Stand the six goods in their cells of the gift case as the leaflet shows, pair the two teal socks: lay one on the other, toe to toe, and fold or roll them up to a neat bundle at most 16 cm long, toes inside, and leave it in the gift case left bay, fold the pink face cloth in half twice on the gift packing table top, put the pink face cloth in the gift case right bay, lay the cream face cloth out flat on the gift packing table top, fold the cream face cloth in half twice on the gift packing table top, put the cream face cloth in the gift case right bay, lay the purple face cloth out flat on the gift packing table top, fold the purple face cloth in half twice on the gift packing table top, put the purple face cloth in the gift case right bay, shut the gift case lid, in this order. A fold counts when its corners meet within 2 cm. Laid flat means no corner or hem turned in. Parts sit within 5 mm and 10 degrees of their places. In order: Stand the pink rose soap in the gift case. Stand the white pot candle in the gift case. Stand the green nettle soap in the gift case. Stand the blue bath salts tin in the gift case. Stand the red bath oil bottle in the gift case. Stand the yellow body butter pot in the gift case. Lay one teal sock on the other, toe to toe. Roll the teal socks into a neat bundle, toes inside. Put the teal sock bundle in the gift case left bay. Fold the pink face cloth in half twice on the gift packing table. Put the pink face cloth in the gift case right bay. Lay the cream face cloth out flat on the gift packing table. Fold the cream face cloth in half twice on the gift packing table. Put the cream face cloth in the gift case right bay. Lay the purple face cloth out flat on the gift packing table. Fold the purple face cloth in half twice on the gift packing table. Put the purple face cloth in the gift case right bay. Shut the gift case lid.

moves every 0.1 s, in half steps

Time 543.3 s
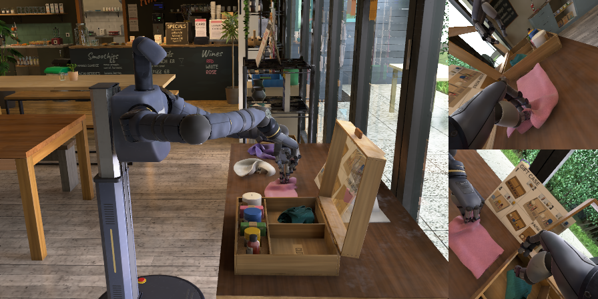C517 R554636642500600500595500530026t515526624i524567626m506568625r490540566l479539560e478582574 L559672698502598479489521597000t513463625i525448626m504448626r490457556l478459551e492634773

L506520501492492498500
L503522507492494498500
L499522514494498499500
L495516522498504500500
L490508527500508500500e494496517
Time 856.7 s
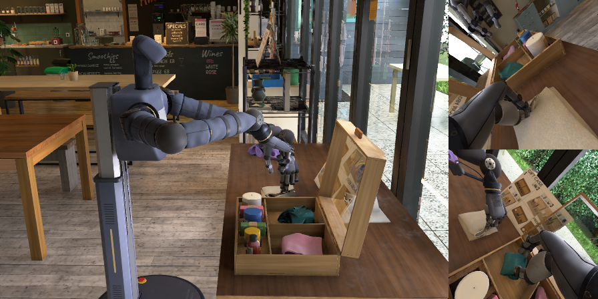C517 R544633625500600500588500547026t515526624i524567626m506567625r490540566l478539560e462586561 L557672671500599489502511599000t515459625i524452625m506452626r490460566l478461559e504619754

Lt503478491l501500497
Lr500500497
Lr500500497l501500498
Ll500500498
Lr500500497l500500498
L498500498504500501500l500500498
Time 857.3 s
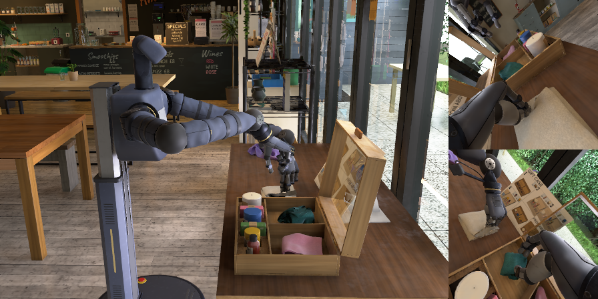C517 R544633625500600500588500547026t515526624i524567626m506567625r490540566l478539560e462586561 L557672671500599489502511599000t514456624i523454624m503454625r490460560l479460555e504619754

L498498491515500499500r500499497l500499498
L495498485525500499500l500499498
L492500480529500500500r500499498l500499498
L492504478529500500500l500499498
L492506480527500500500r499499499
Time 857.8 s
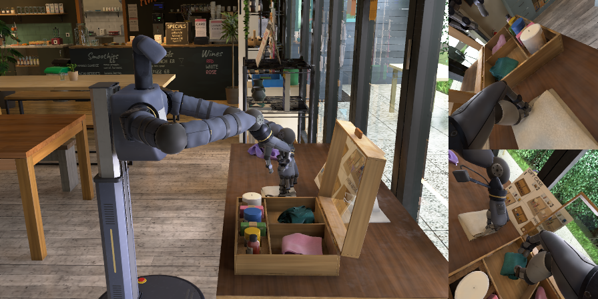C517 R544633625500600500588500547026t515526624i524567626m506567625r490540566l478539560e462586561 L556673668500599512502488599000t514456624i523454624m503454625r491459557l478459552e506613744

L494508482527500500500r499499499l500499499
L493508484523500499500r499499499
L495508487519500498500r500499499
L497508493513500499500
hold
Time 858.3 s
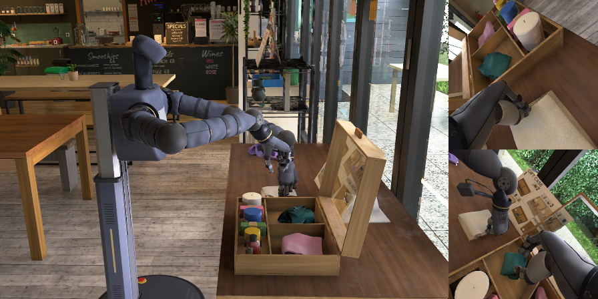C517 R544633625500600500588500547026t515526624i524567626m506567625r490540566l478539560e462586561 L554675665500596528502472596000t514456624i523454624m503454625r490458556l478458551e506610732

L500502500
hold
hold
hold
L500498500502500500500
hold
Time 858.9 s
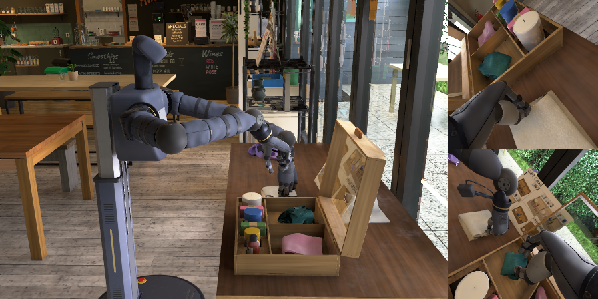C517 R544633625500600500588500547026t515526624i524567626m506567625r490540566l478539560e462586561 L555675665500596529502471596000t514456624i523454624m503454625r490457556l478458551e505610732

hold
hold
L500492502496500499500t503484493i498503498m502507496r500500501
L497482503494500499500t502498498i501492502m503495499r500500503l500501501
L495470503492498500500t501514500i501484502m502482501r500502508l500501505
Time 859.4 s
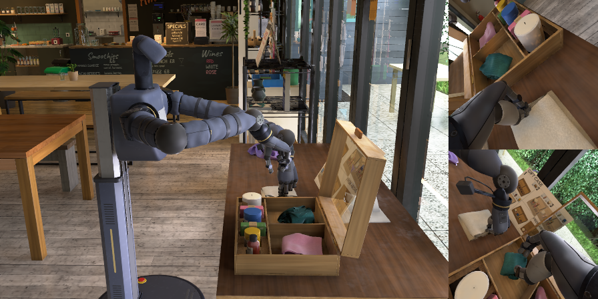C517 R544633625500600500588500547026t515526624i524567626m506567625r490540566l478539560e462586561 L554674665501596528502472596000t514457624i523453624m504454625r490458556l478458551e506609734

L495464505490492500500t500519501i501480501m501479501r500501506l501502505e508482541
L493468505488486499500t500518501i501484500m500483501
L490474506488482499500i500489499m500491500r500500502l500500502
L489476506488480499500r500500502l500500502
L489478506490480498500t500501500
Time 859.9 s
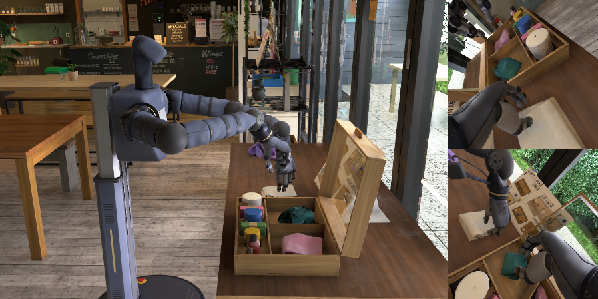C517 R544633625500600500588500547026t515526624i524567626m506567625r490540566l478539560e462586561 L552665666499599517489483598029t515475624i524431626m506432625r490459564l478460557e507606746

L489478504490480498500r500500502l500500502
L489478504490480500500r500501501
L491482504490482500500r500501501
L493486505492486498500l501501501
L495490503494492499500
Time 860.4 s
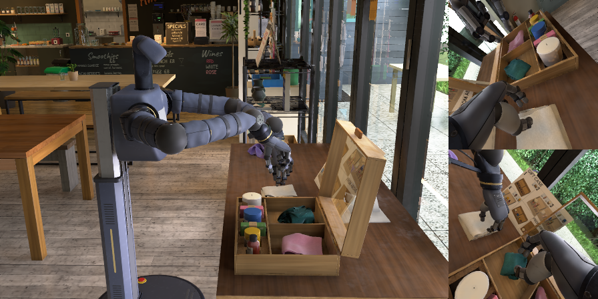C517 R544633625500600500588500547026t515526624i524567626m506567625r490540566l478539560e462586561 L550660667498600508472492596030t515476625i524431625m506431625r490460566l478460559e507604756

L498494502496494501500
hold
hold
L502502500502502500500
L506506499504506499500
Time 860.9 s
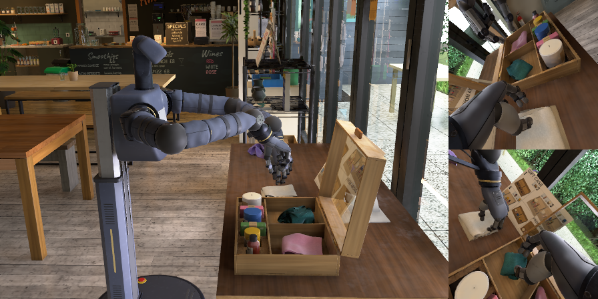C517 R544633625500600500588500547026t515526624i524567626m506567625r490540566l478539560e462586561 L549659667497600507470493595030t515476625i524431625m506431625r490460566l479461559e507604757

L510510500506510499500
L515514499508512502500
L518518500508516502500
L520522500510518502500
L520522500510518502500
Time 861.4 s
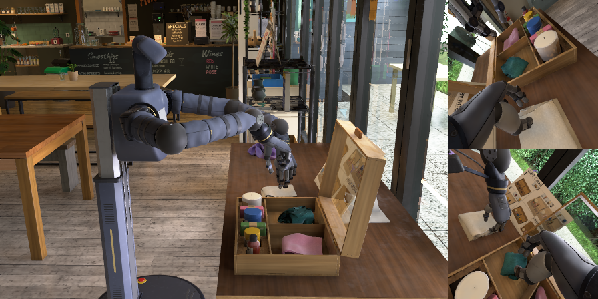C517 R544633625500600500588500547026t515526624i524567626m506567625r490540566l478539560e462586561 L553663667498599513481487597030t515476625i524431625m506431625r490460566l479461559e507606748

L521522498510520500500
L523522499510520500500
L521524498510518502500
L515530499508512502500
L508532500504508499500
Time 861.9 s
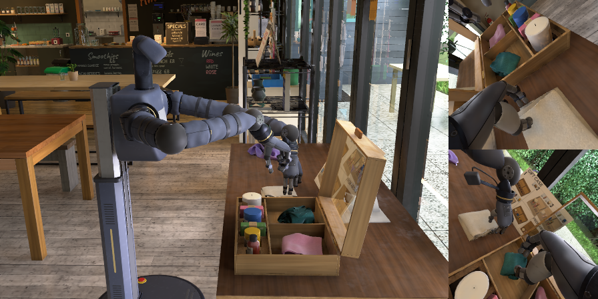C517 R544633625500600500588500547026t515526624i524567626m506567625r490540566l478539560e462586561 L559671667499597523499477597030t515476625i524431625m506431625r490460566l479461559e506608734

L504526501502504498500
L502516502
L500508500
hold
L500500500
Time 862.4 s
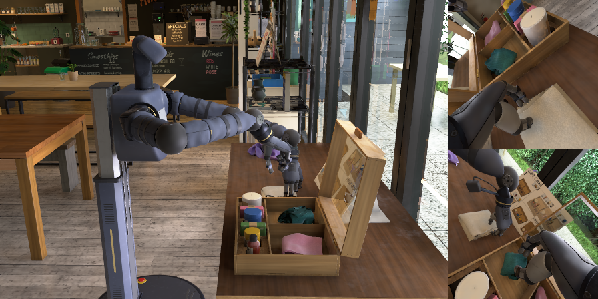C517 R544633625500600500588500547026t515526624i524567626m506567625r490540566l478539560e462586561 L560675667500597524500476597030t515476625i524431625m506431625r490460566l479461559e505610731

hold
hold
L500502502502500500500
L500506500504500501500
L500506500504500499500
L498506500504500499500
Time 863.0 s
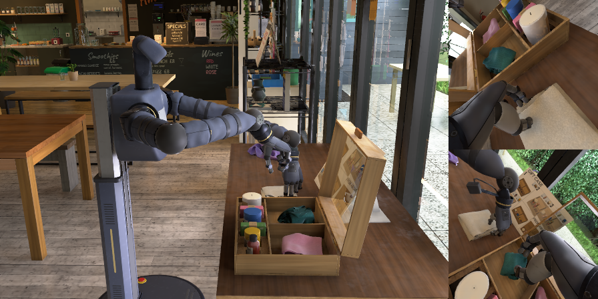C517 R544633625500600500588500547026t515526624i524567626m506567625r490540566l478539560e462586561 L560676668500597526500474597030t515476625i524431625m506431625r490460566l479461559e505610730

L500504502506500499500
L499502504
L501500506504500501500
L500500508504500501500
L500500510
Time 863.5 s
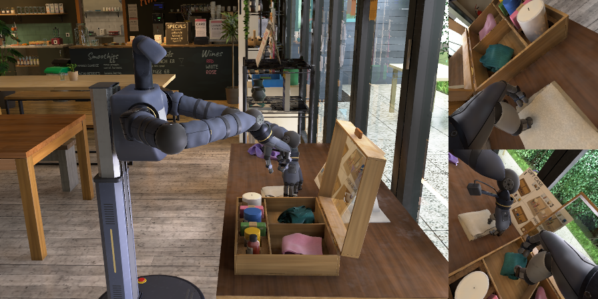C517 R544633625500600500588500547026t515526624i524567626m506567625r490540566l478539560e462586561 L560676669500595530500470595030t515476625i524430625m506431625r490460566l479461559e505610728

L499500512
L501500513
L500500510
L499500506
hold
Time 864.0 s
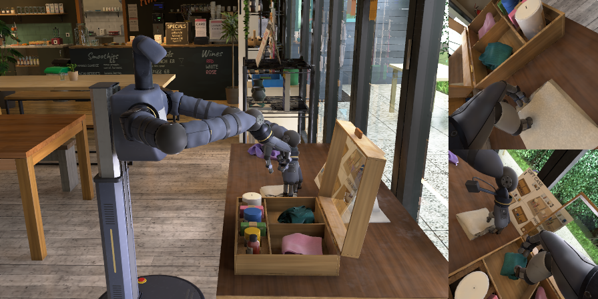C517 R544633625500600500588500547026t515526624i524567626m506567625r490540566l478539560e462586561 L560676671500595530500470595030t515476625i524430625m506431625r490460566l479461559e505610731

L500500502
Le502494500
hold
hold
hold
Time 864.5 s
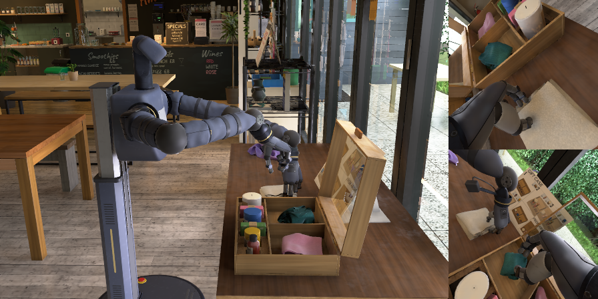C517 R544633625500600500588500547026t515526624i524567626m506567625r490540566l478539560e462586561 L560676672500595530500470595030t515476625i524430625m506431625r490460566l479461559e506609732

L501498504t500504500i500496500m500496500
L503498507496500499500t500509500i500491500m500490500
L502498509492500500500t500509500
L500500510488500499500
L500500510485500501500
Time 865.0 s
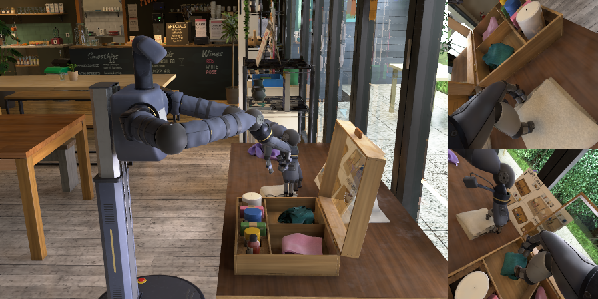C517 R544633625500600500588500547026t515526624i524567626m506567625r490540566l478539560e462586561 L560676673500597524500476597048t515485625i524422626m506421625r490460566l479461559e506610736

L500500510484500501500
L500502508484500501500
L500502508482500500500
L499504506484500499500
L499502504490500500500
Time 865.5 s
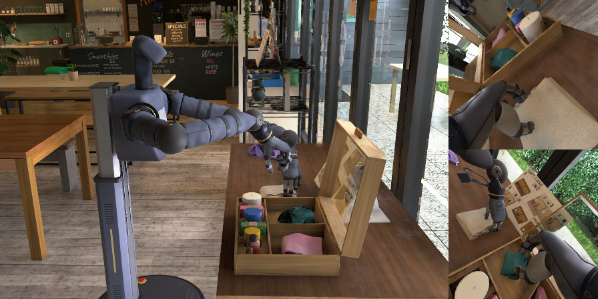C517 R544633625500600500588500547026t515526624i524567626m506567625r490540566l478539560e462586561 L560677675500600509500491600049t515485624i524421625m506421625r490460566l479461559e506615746

L500500502494500501500
hold
hold
hold
L499500504t500494500i500504500m500504500
L499500506498500500500t500493500i500505500m500505500
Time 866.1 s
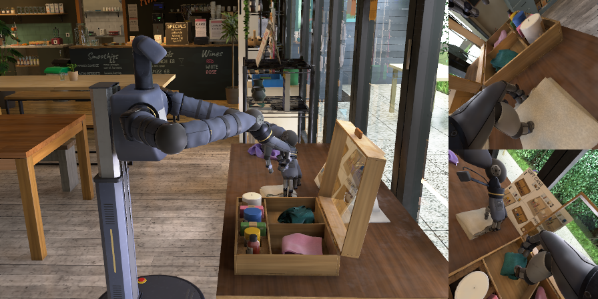C517 R544633625500600500588500547026t515526624i524567626m506567625r490540566l478539560e462586561 L560677675500600507500493600045t515483625i524423626m506423625r490460566l479461559e505615747

L500500508i500505500m500505500
L501500506498500502500t500495500i500506500m500505500
L499500506t500495500i500506500m500505500
L499500506i500506500m500505500
L501500506t500495500i500506500m500505500
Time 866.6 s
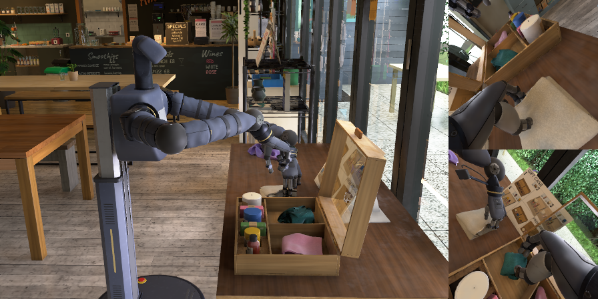C517 R544633625500600500588500547026t515526624i524567626m506567625r490540566l478539560e462586561 L560677677499600506500494600030t515476625i524432626m506431625r490460566l479461559e505616749

L501500506t500495500i500506500m500505500
L500500508t500495500i500506500m500505500
L499498506t500494500i500506500m500505500
L499498506t500495500i500506500m500505500
L501500506502500498500t500494500i499507500m500505500
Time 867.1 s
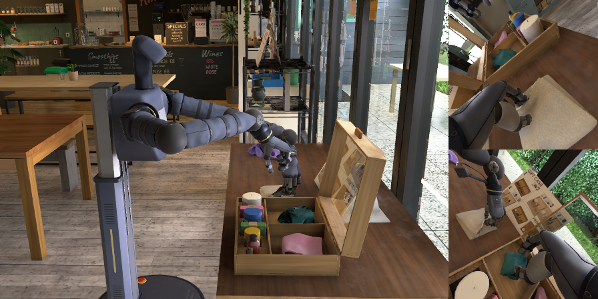C517 R544633625500600500588500547026t515526624i524567626m506567625r490540566l478539560e462586561 L560676679499600506500494600015t515469625i524440626m506438626r490460566l479461559e505616751

L501500506t500494500i499507500m500505500
L499500506504500501500t500494500i500507500m500505500
L499500506506500501500t500493499i500508499m500506499
L501500504506500499500t500492499i500508498m500506499
Lt500494499i499508498m500506500
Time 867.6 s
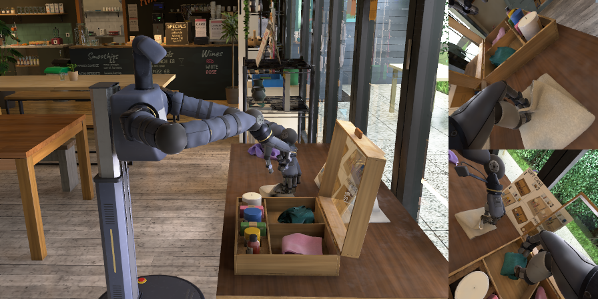C517 R544633625500600500588500547026t515526624i524567626m506567625r490540566l478539560e462586561 L560676680500599510500490599007t515467626i525447626m506444626r490460566l479461559e505615751

L500500500t500495499i499504499m500506500
Lm500507499
Lm500508498
Lt500490498i499504499m500503498
Lt501481495i498508497m500506496r500500499l500500499
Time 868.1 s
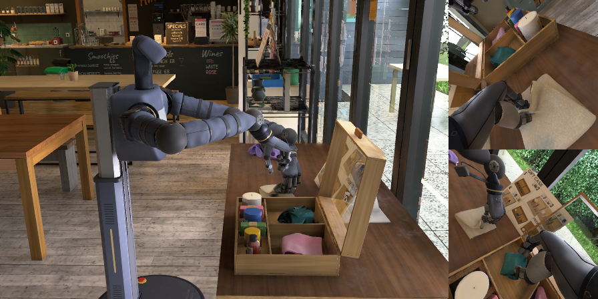C517 R544633625500600500588500547026t515526624i524567626m506567625r490540566l478539560e462586561 L560676680500599511500489599006t515469626i525449626m506448627r490460566l479461559e505615751

Lt502473491i497511495m499509494r500500497l500500497
Lt502471489i496513494m499512493l501500497
Li495513495r500500497
Lr500500497l501499498
Ll500500498
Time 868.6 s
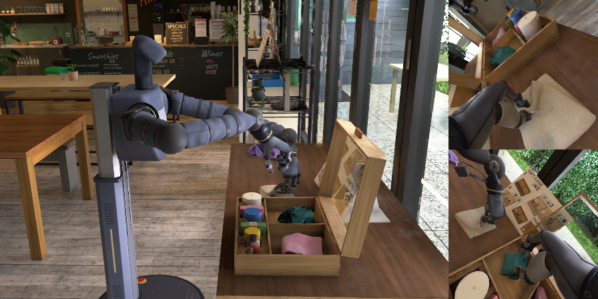C517 R544633625500600500588500547026t515526624i524567626m506567625r490540566l478539560e462586561 L560676680500599511500489599003t515466626i524449626m508447626r490460562l479460556e505615751

Lr500500497l500500498
Li496513495r500500497l500500498
Ll500499498
L500492502504500501500r500499497l500499498e505486497
L498482502506500499500l500499498e506478501
